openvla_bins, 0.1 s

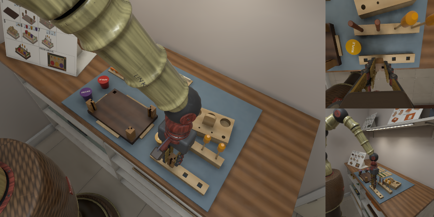R 32 160 648, -3 61 79, 81 48 -34, 23. Base. Camera 695, 3 -61 -79

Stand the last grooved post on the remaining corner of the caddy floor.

126 120 124 128 128 128 23 128 128 128
